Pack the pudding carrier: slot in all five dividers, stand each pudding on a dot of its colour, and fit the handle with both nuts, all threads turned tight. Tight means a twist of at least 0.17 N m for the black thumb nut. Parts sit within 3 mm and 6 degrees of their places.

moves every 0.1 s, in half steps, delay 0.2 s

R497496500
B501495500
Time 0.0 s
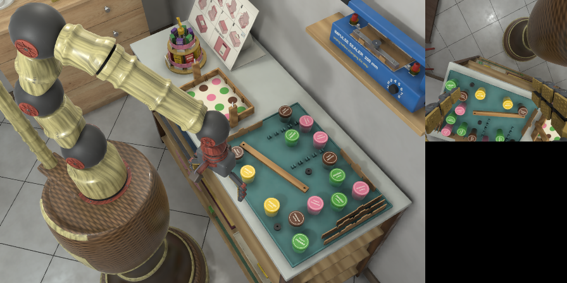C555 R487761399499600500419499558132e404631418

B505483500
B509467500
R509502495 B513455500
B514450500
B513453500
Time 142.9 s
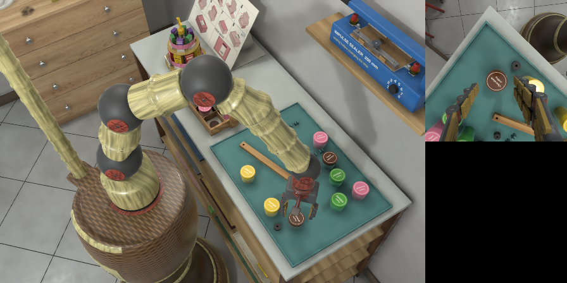C555 R546815404500600500404500528072e485660407

R496536501
R499534501
R497528500
R496518498
R499506499
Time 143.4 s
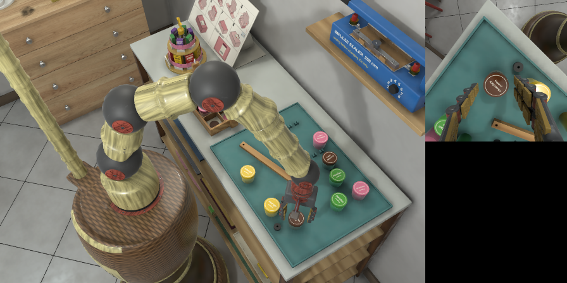C555 R546824404500600500404500528072e489665407

hold
R497496500
R497496500500500500477
hold
hold
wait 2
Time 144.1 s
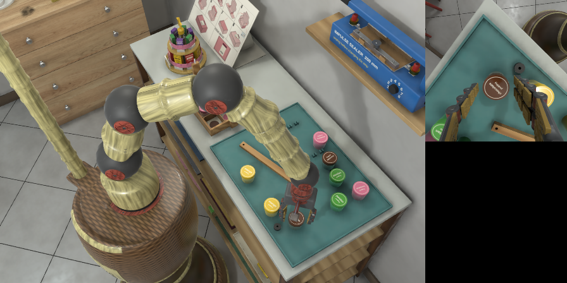C555 R546825404500600500404500528072e491667407

hold
hold
hold
hold
R497498500500500500496
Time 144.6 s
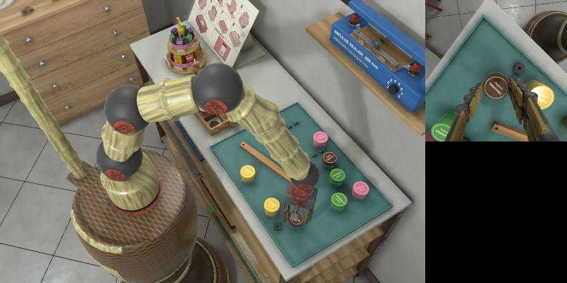C555 R546825404500600500404500528052e491667407

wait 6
R497476500
R497454506
R496440531499502499500
R491446563500504500500
R491456592500506500500
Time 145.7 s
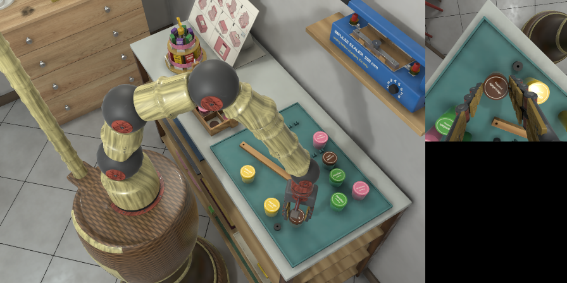C555 R546820405500600500404500528052e488664407

R487468606501506501500
R486474610503506500500
R483478610503506500500
R480480610503506500500
R476482611503506500500
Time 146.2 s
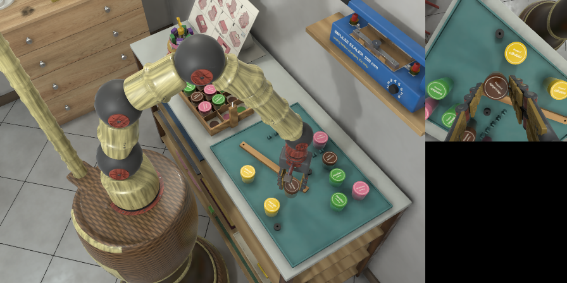C555 R543811430500600499406500533052e481658420

R473482611503508500500
R473482611501508501500
R470482611501506501500
R467482611503506500500
R465482608503506500500
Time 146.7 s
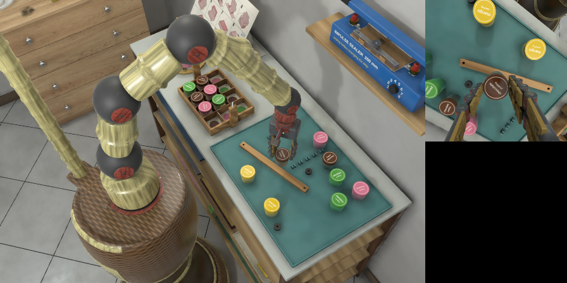C555 R537807459500600499408500539052e476656434

R462482608503506500500
R459482608503508500500
R458482606503508500500
R456482605501506501500
R452482603501506501500
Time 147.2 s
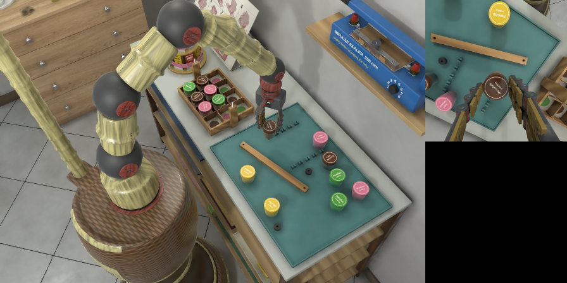C555 R527803487501600500411501545052e470655446

R449484603501506501500
R448482602503506500500
R446482600503506500500
R445484599503508500500
R442490596501508501500
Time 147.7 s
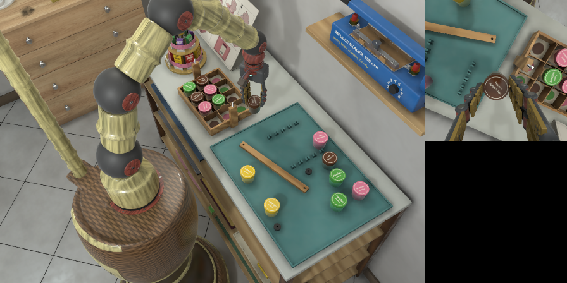C555 R514800515501600499413501550052e463656459

R442494593501506501500
R444506583501506501500
R450518572
R460530554503504500500
R475536538503504500500
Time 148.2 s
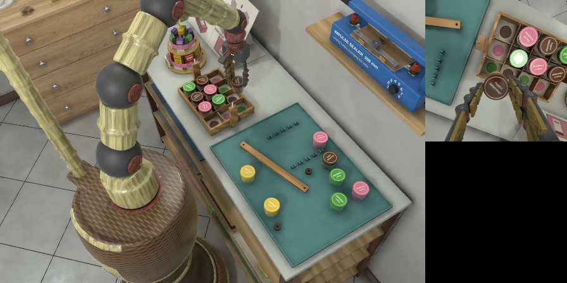C555 R499800539500600499416501555052e456660471

R487536518
R494528506501502501500
R499514499
hold
hold
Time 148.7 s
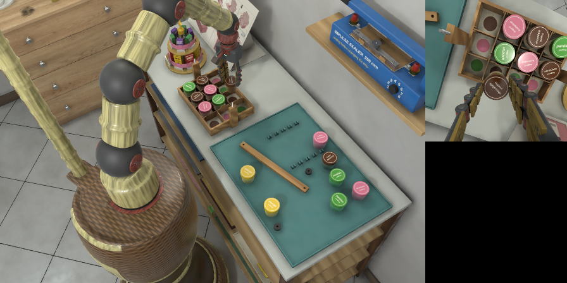C555 R493809546500600500418500557052e456666479

hold
hold
hold
R503496494
hold
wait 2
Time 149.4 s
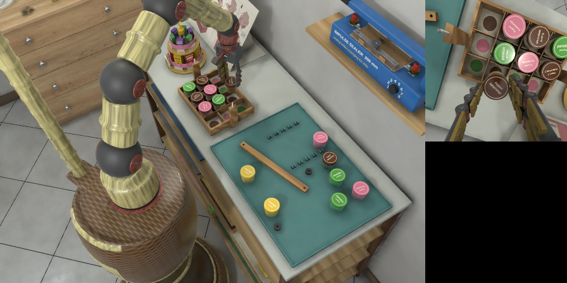C555 R494809546500600500418500557051e456667479

R500512497
R499528499
R499542496
R500544497
R500544497
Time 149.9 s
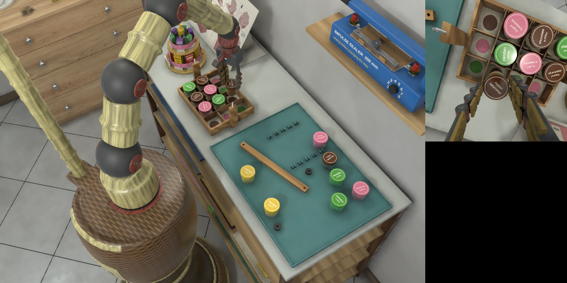C555 R494813546500600500418500557051e457668480

R501536499
R500526497
R499518496501500499510
R499508496501500499508
R500500497500500500500
